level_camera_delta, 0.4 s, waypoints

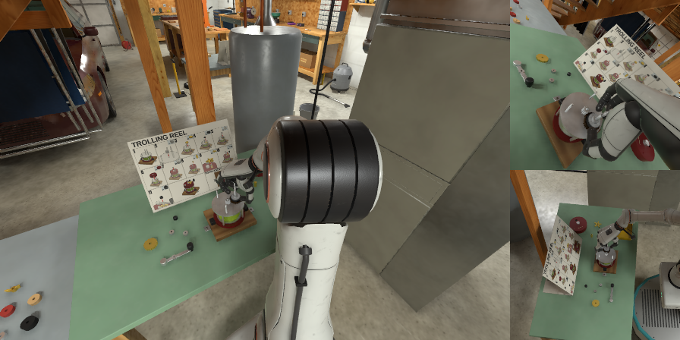R -74 612 582, -2 100 2, -84 -3 54, 26, tips 23 33 155, 24 100 156, 9 62 105, -14 57 94, -30 55 85. Base. Camera 722, 0 63 77, 100 0 0

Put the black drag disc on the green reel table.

R501500502500500500490t501507500i500495500m500500499r500500500l500500500 B500500500
